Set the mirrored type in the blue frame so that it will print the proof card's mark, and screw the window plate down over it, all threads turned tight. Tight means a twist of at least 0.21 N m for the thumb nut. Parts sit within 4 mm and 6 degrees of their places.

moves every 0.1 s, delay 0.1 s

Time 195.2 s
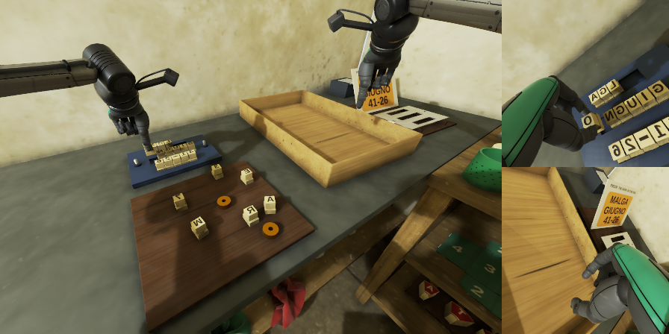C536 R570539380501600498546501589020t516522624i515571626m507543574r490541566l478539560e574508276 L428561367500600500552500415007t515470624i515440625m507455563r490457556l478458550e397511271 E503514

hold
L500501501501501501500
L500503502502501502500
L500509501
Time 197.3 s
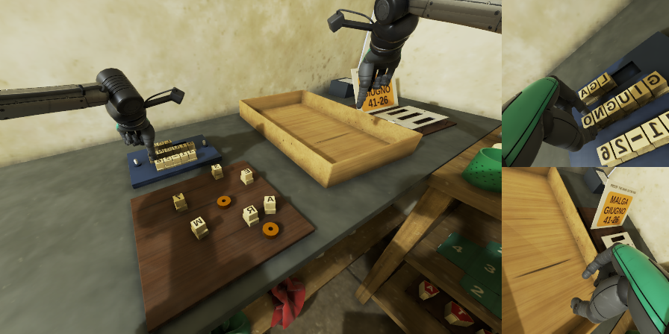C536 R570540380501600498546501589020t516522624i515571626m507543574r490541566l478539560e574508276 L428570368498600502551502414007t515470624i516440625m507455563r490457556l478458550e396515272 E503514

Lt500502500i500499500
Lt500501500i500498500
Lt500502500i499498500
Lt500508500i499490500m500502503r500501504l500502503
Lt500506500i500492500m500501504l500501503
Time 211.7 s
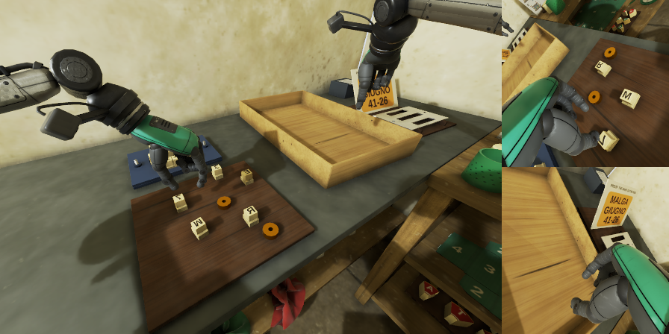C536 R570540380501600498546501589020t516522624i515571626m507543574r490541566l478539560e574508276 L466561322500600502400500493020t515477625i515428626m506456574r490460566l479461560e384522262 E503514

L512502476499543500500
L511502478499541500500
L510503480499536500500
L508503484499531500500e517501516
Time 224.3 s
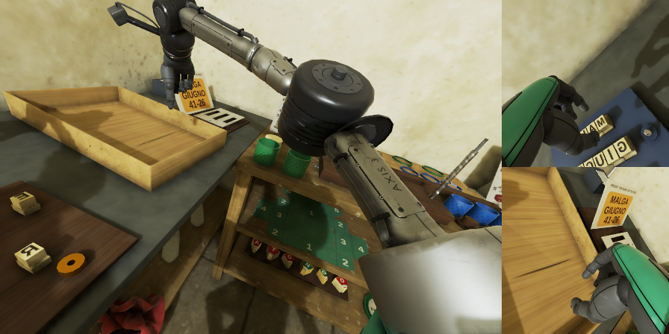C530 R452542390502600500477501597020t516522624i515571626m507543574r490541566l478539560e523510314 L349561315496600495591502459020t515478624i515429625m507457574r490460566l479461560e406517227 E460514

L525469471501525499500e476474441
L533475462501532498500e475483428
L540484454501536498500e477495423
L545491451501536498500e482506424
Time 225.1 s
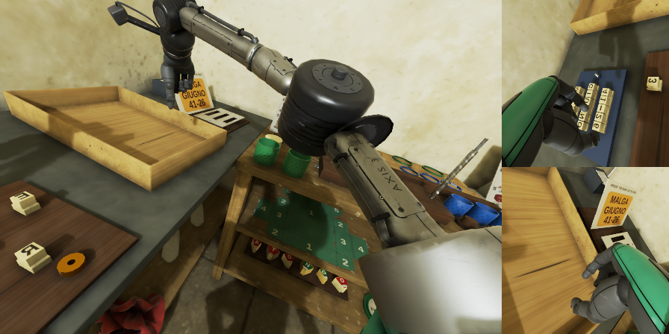C530 R452542390502600500477501597020t516522624i515571626m507543574r490541566l478539560e523511314 L379548282496600501535502406020t515478624i515429625m507457574r490460566l479461560e392511177 E460514

L539500456499514497500
L534500463499510498500
L527500470499506498500
L521500477499503498500
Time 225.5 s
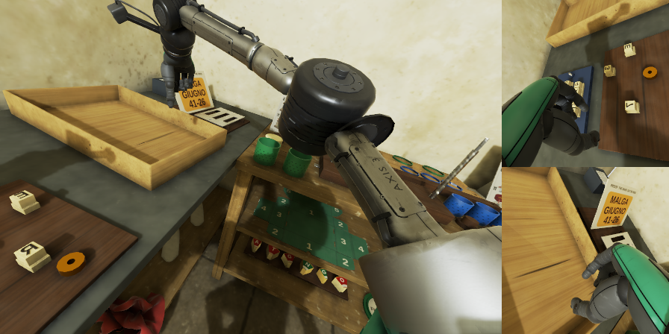C530 R452542390502600500477501597020t516522624i515571626m507543574r490541566l478539560e523510314 L394548265498600501517501401020t515478624i515429625m507457574r490460566l479461560e393520160 E460514

L513500485
L506500493
hold
hold
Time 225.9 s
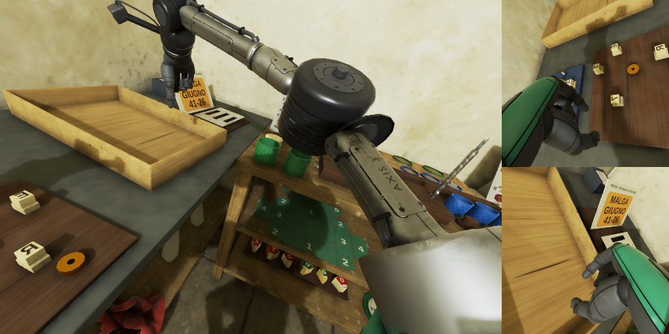C530 R452542390502600500477501597020t516522624i515571626m507543574r490541566l478539560e523510314 L398548260500600500516500401020t515478624i515429625m507457574r490460566l479461560e394524154 E460514

hold
Rt499499500i500501500m500500501
Rt499492502i501510502m499501510
Rt499480502i501521501m498515535
Rt500471499i505528499m498542547
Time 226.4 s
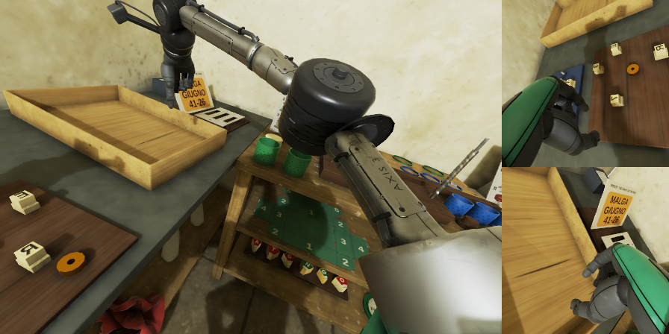C530 R452542390502600500477501597027t515518625i515577627m506543580r490541566l478539560e523510314 L398548260500600500516500401020t515478624i515429625m507457574r490460566l479461560e394524154 E460514

Rt501474497i508524497m499554540
Rm501545517
Rt500492498m502528502
Rm502513499
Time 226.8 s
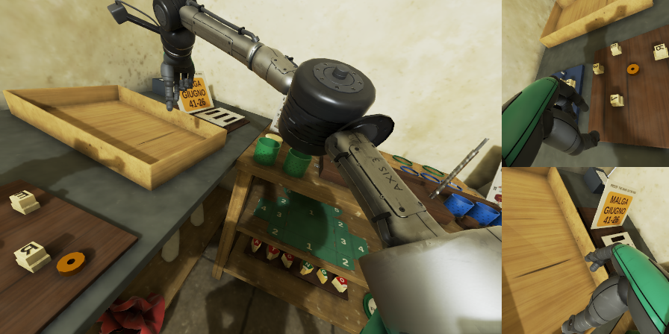C530 R452542390502600500477501597096t515490623i523605625m505597626r490541566l478539560e523510314 L398548260500600500516500401020t515478624i515429625m507457574r490460566l479461560e394524154 E460514

Rm501507500
hold
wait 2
B502497503
B506490509
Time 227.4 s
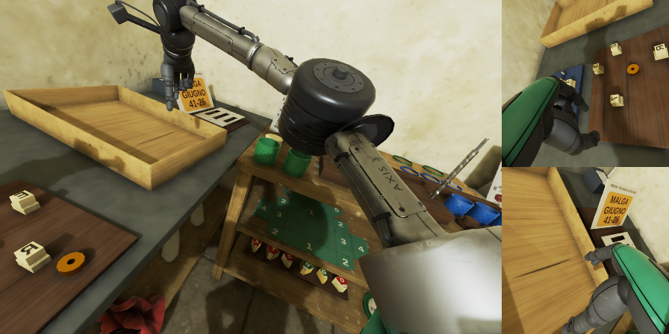C530 R452542390502600500477501597096t515488623i523605624m506606625r490541566l478539560e523510314 L398548260500600500516500401020t515478624i515429625m507457574r490460566l479461560e394524154 E460514

B512479517
B518469525
B524460532
B529453538
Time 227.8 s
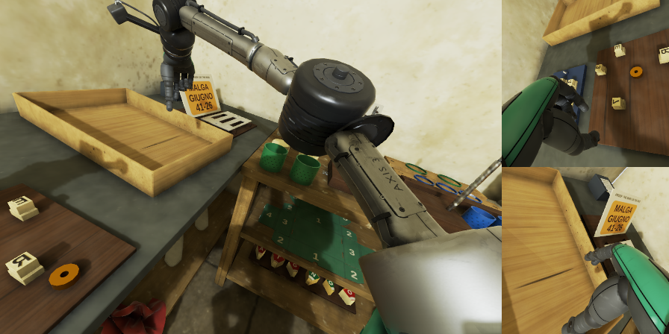C530 R452542390502600500477501597096t515488623i523605624m506606625r490541566l478539560e524510313 L398548260500600500516500401020t515478624i515429625m507457574r490460566l479461560e393524154 E460514

B532447544
B535443548
B537440550
B538439550
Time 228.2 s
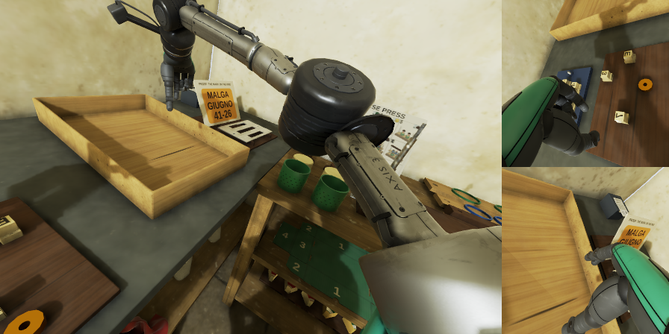C530 R452542390502600500477501597096t515488623i523605624m506606625r490541566l478539560e524510311 L398548260500600500516500401020t515478624i515429625m507457574r490460566l479461560e392524153 E460514

B537440550
B536442548
B533446545
B529452540
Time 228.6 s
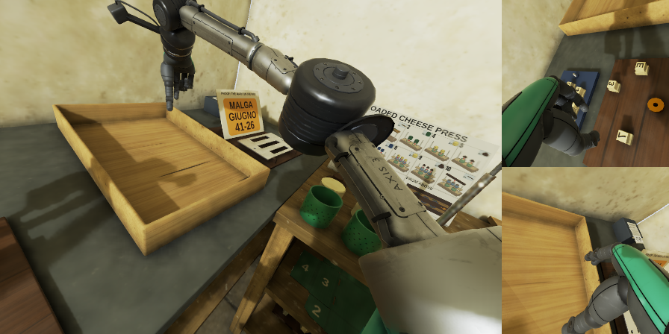C530 R452542390502600500477501597096t515488623i523605624m506606625r490541566l478539560e524510311 L398548260500600500516500401020t515478624i515429625m507457574r490460566l479461560e392524153 E460514

B524460534
B519468526
B514477519
B508487510
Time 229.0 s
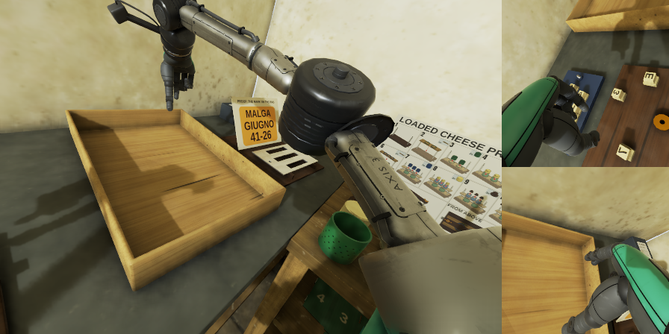C531 R453542390502600499477501597096t515488623i523605624m506606625r490541566l478539560e523510313 L398548260500600500516500401020t515478624i515429625m507457574r490460566l479461560e393524153 E460514

hold
hold
hold
hold
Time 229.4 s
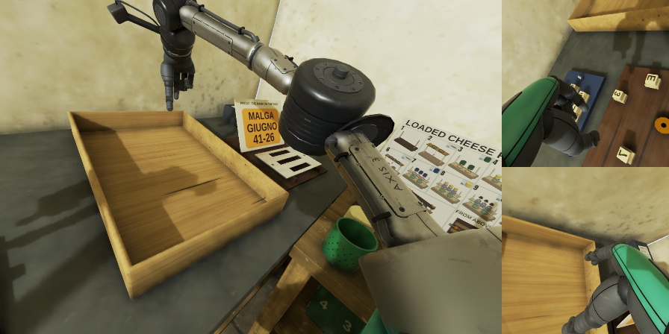C530 R452542390502600500477501597096t515488623i523605624m506606625r490541566l478539560e523510315 L398548260500600500516500401020t515478624i515429625m507457574r490460566l479461560e394524155 E460514

hold
hold
R500499499
hold
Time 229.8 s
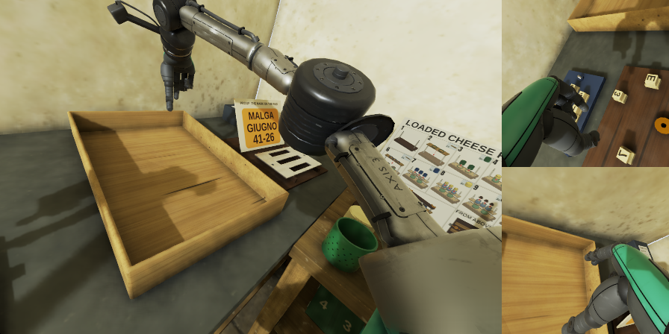C530 R453542390502600500477501597096t515488623i523605624m506606625r490541566l478539560e523510314 L398548260500600500516500401020t515478624i515429625m507457574r490460566l479461560e394524154 E460514

hold
hold
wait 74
R509499501500499500500t500508502i500498501m500498500
R519499503500497500500t500509502i500495501m500495500
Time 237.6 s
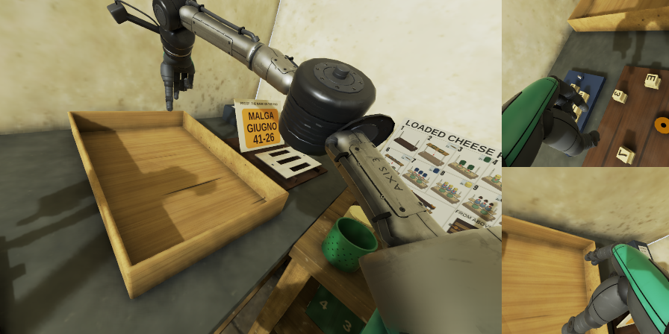C530 R452542390502600500477501597096t515488623i523605624m506606625r490541566l478539560e523510314 L398548260500600500516500401020t515478624i515429625m507457574r490460566l479461560e394524154 E460514

R531499506500496500500
R538500507500494501500t500504500i500495500m500495500
R547500508500493501500i500496500m500495500
R555499509500492500500t500499500i500498500m500499500e554501505
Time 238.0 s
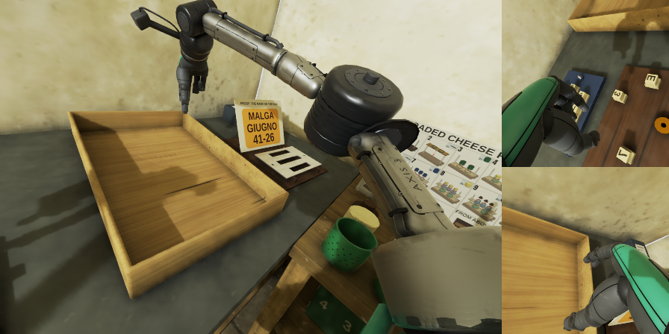C530 R463542392502600500472501596089t515497625i523600626m506601625r490541566l478539560e536510318 L398548260500600500516500401020t515478624i515429625m507457574r490460566l479461560e394524154 E460514

R561499511500492500500t500506501i500498500m500497500r500500499
R564499511499491500500t500501500r500499500
R565500512499491500500
R565499512500490500500t500497499i501500500
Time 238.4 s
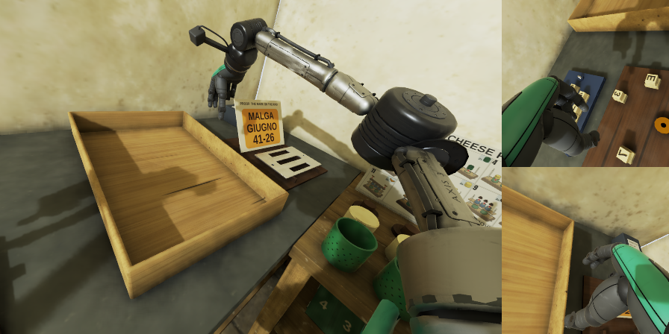C530 R486542396501600500461500592082t515500625i523596626m506598625r490541566l478539560e558512319 L398548260500600500516500401020t515478624i515429625m507457574r490460566l479461560e394524154 E460514

R565499512500491500500e539511492
R565499512499491500500t500499500e533511491
R565501512499491500500e528510491
R564505512500491500500
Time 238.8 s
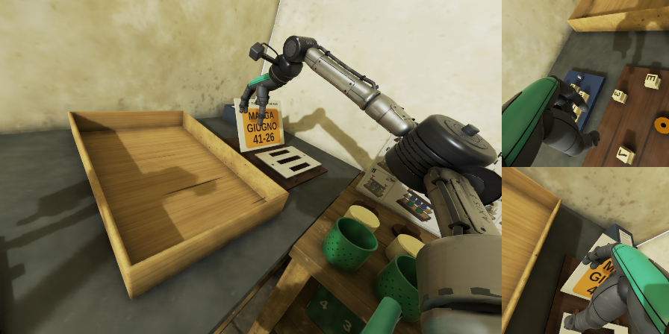C530 R513542401501600500449500586084t515497624i524596626m506597625r490540566l478539560e575517316 L398548260500600500516500401020t515478624i515429625m507457574r490460566l479461560e394524154 E460514

R563512512500491500500
R560519511500491500500
R552526510500492500500
R542531508500494500500
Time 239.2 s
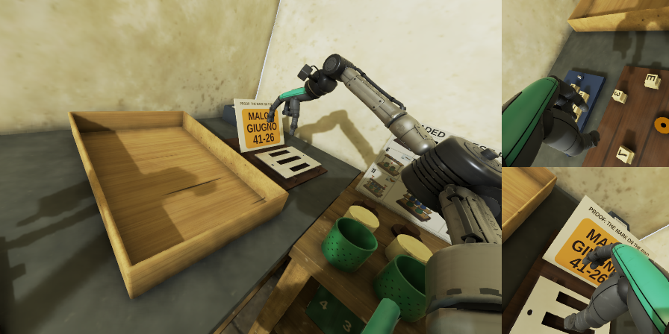C530 R538546405500600500438500579084t515497624i524596626m506597625r490540566l478539560e584523313 L398548260500600500516500401020t515478624i515429625m507457574r490460566l479461560e394524154 E460514

R529534505500496500500
R519534503500498500500
R510529501
R505522501500499500500
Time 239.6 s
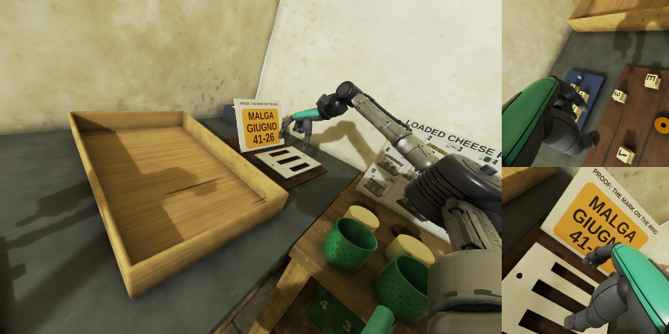C530 R551560407500600500433500574084t515497624i524596626m506597625r490540566l478539560e588528312 L398548260500600500516500401020t515478624i515429625m507457574r490460566l479461560e394524154 E460514

R501512500
hold
hold
hold
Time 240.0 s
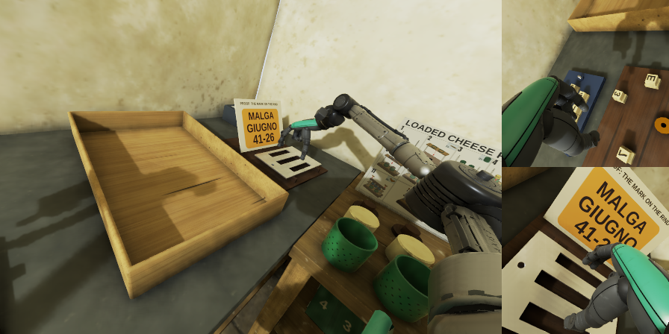C530 R553566408500600500433500574084t515497624i524596626m506597625r490540566l478539560e589530311 L398548260500600500516500401020t515478624i515429625m507457574r490460566l479461560e394524154 E460514

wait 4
R503501498500501500500t500502500i500499500m500499500
R506503498t500509501i499496500m500495500r500501498l500500499
R505507498t500503500i500499500m500498500r499500500l501500500
R502510499t500499500
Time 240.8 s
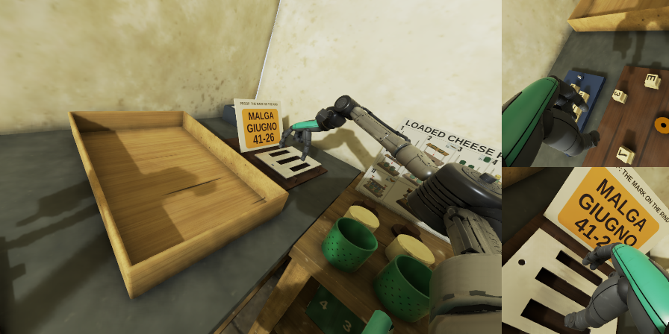C530 R554567407500600500433500574077t515502625i524594626m506594625r490540565l478539559e590530310 L398548260500600500516500401020t515478624i515429625m507457574r490460566l479461560e394524154 E460514

R500512499r500500501
R500512500
R500511500
R501509500
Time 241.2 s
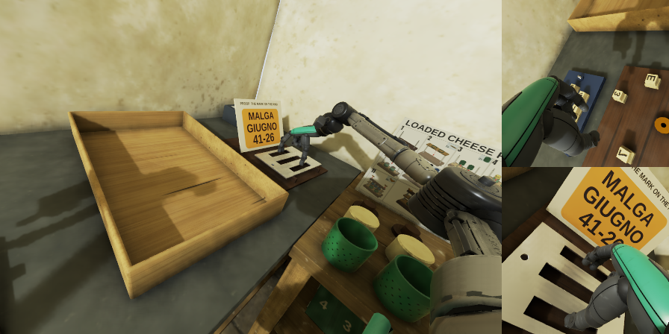C530 R554572407500600500433500574081t515499625i524595626m506595625r490540566l479539560e591531310 L398548260500600500516500401020t515478624i515429625m507457574r490460566l479461560e394524154 E460514

R501507500
R500505500
hold
hold
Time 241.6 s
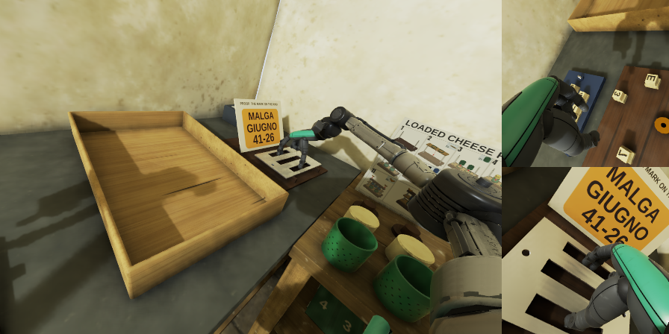C530 R554574407500600500433500574081t515499625i524595626m506595625r490540566l479539560e591532310 L398548260500600500516500401020t515478624i515429625m507457574r490460566l479461560e394524154 E460514

hold
R500500500t500504500i500496500m500495500
hold
Ri500496500m500495500
Rt500499500i500496500m501500500
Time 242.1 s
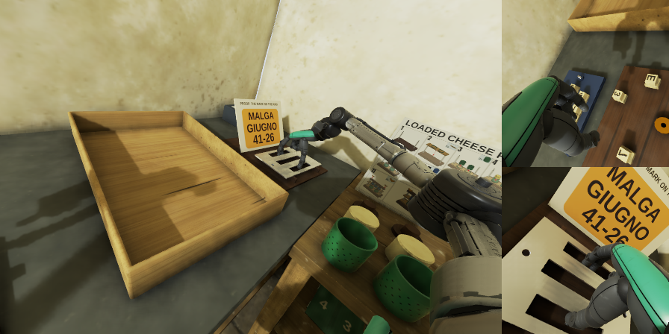C530 R554575407500600500433500574075t515501625i524591625m506591625r490540566l479539560e591532310 L398548260500600500516500401020t515478624i515429625m507457574r490460566l479461560e394524154 E460514

Rt500506500i500498500m500497500
Rt501521500i499491500m500490499r500500498l500500498
R501498500t502536497i499485500m499483498r500500497l500500497
R501496500t502539495i498482500m499481497
R500494500t502539494i499480499m499480497r500500497l501500497
R499490500r500500497
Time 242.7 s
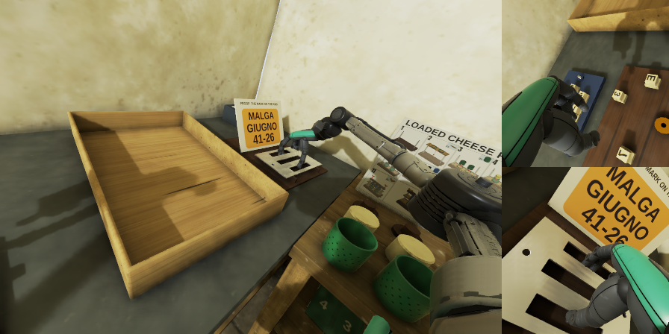C530 R554574407500600500433500574071t515504625i523590626m506590625r490540563l479539557e591532310 L398548260500600500516500401020t515478624i515429625m507457574r490460566l479461560e394524154 E460514

R500488499l501501498
R500486499r500500497l500500498e500493501
R500486499
R500485500r500500497l500500498
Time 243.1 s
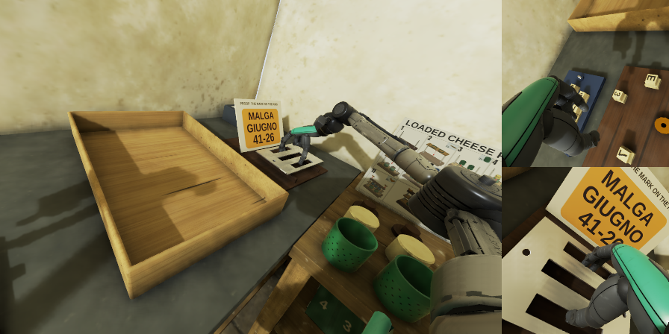C530 R554570407500600500433500575070t515504625i524590625m506590625r491540560l479539554e591531310 L398548260500600500516500401020t515478624i515429625m507457574r490460566l479461560e394524154 E460514

hold
R500495500
Rr499501499l500501499
hold
hold
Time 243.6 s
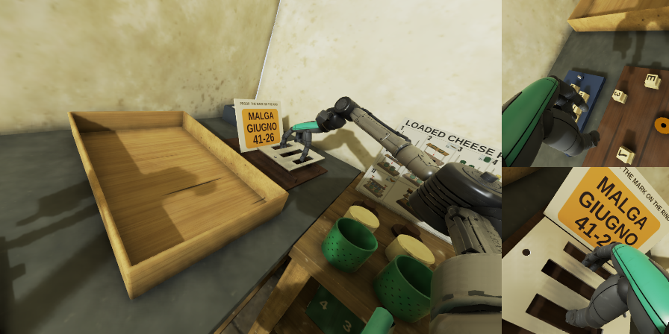C530 R554567407500600500433500574070t515504625i524590625m506590625r490540558l479540552e590530310 L398548260500600500516500401020t515478624i515429625m507457574r490460566l479461560e394524154 E460514

R500493499t501538494m500480497r500501499l500501499
R500486499
R500479500
R500476500i498480499r500502499
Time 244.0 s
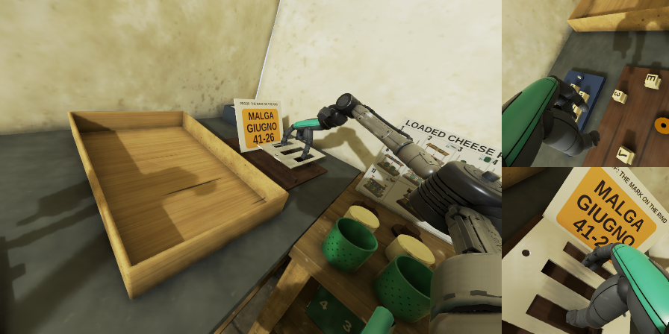C530 R554564407500600500433500574070t514504625i524590625m506590625r490541557l478541551e590529310 L398548260500600500516500401020t515478624i515429625m507457574r490460566l479461560e394524154 E460514

R499475499
R500476499
R500480499
R500484500
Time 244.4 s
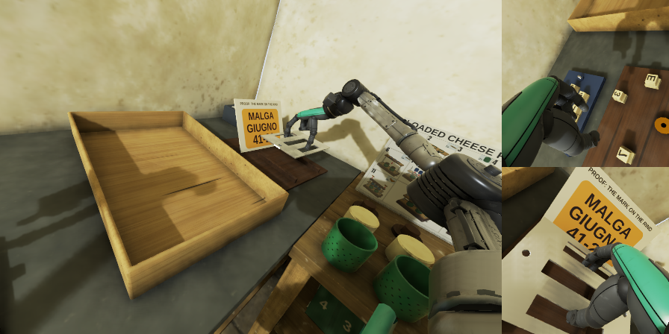C530 R554555407500600500433500574070t514504625i524590625m506590625r490543556l478541551e588527311 L398548260500600500516500401020t515478624i515429625m507457574r490460566l479461560e394524154 E460514

hold
R500496500
hold
hold
B499503500
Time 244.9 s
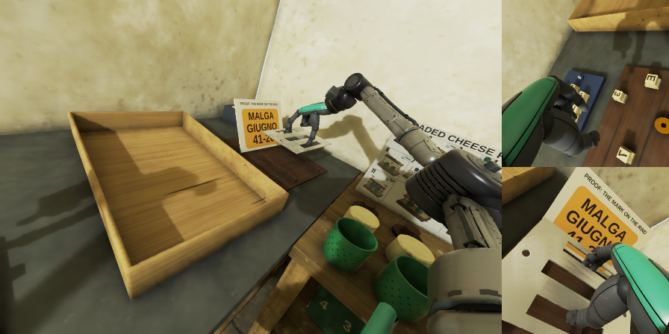C530 R554552407500600500433500574070t514504625i524590625m506590625r490543556l478541551e586526312 L398548260500600500516500401020t515478624i515429625m507457574r490460566l479461560e394524154 E460514

B495511501
B490523501
R499495496501501499500 B484535501
B480544501
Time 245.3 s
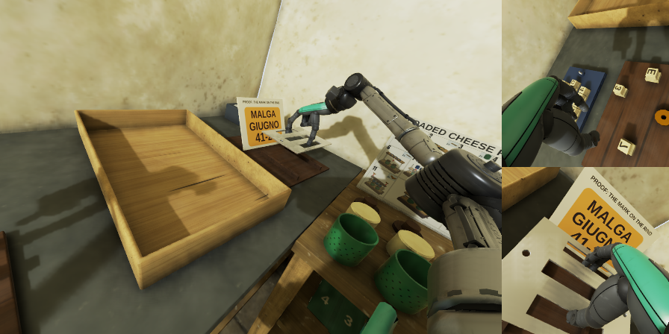C531 R554553407500600499433500575070t514504625i523590625m506590625r490543556l478541551e587525312 L398548260500600500516500401020t515478624i515429625m507457574r490460566l479461560e394523155 E460514

B478550502
B477551502
B478550502
B480545502
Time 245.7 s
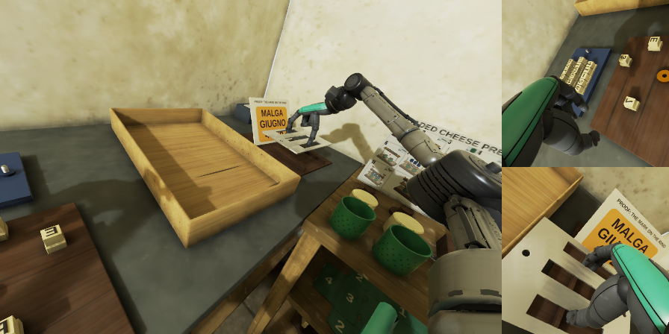C530 R554552407501600500434500575070t514504625i523590625m506590625r490543556l478541551e588526314 L398548260500600500516500401020t515478624i515429625m507457574r490460566l479461560e396524157 E460514

B484538502
R500500501 B488528501
B493516500
hold
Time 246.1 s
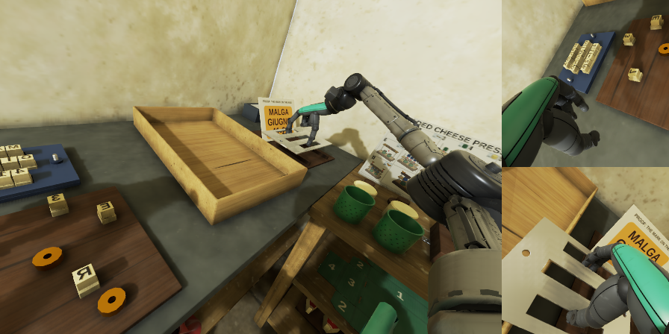C530 R554552407501600501434500575070t514504625i524590625m506590625r490543556l478541551e588526313 L398548260500600500516500401020t515478624i515429625m507457574r490460566l479461560e395524156 E460514

hold
Rt503539494l500501500
hold
hold
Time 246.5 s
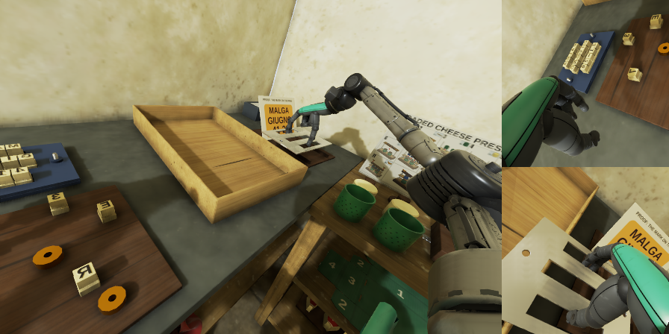C531 R554553407500600500434500575070t514504625i523590625m506590625r490543556l478542551e587526311 L398548260500600500516500401020t515478624i515429625m507457574r490460566l479461560e394524154 E460514

hold
hold
hold
E509500
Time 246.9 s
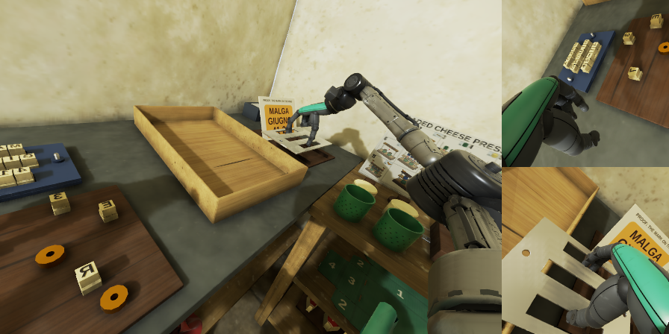C530 R554552407500600500434500575070t514504625i523590625m506590625r490543556l478542551e587526312 L398548260500600500516500401020t515478624i515429625m507457574r490460566l479461560e394524154 E460514

E533500
E564500
E590500
E597499
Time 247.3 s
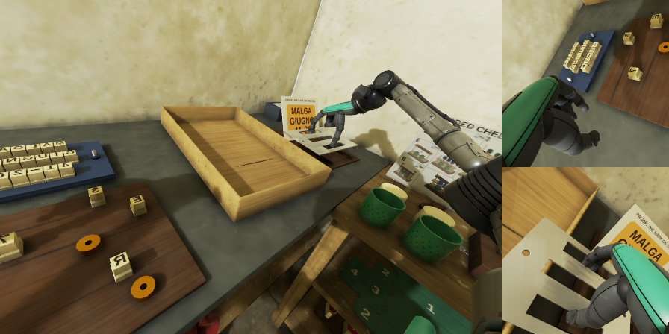C532 R578552398500600500445500583070t514504625i523590625m506590625r490543556l478542551e598525298 L404547273500600500502500400020t515478624i515429625m507457574r490460566l479461560e385523169 E468514

E579499
hold
hold
hold
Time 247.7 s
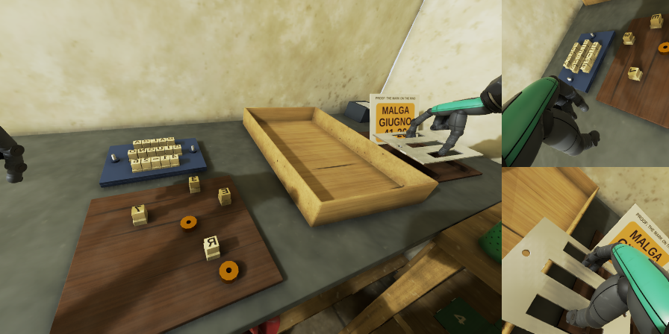C535 R625550366500600500472500596070t514504625i523590625m506590625r490543556l478542551e614524266 L421546298500600500473500404020t515478624i515429625m507457574r490460566l479461560e373522204 E486514

hold
hold
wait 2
R494498496 L506499501500499499500t500505500i500495500
R488498493500501500500 L514499504500498498500
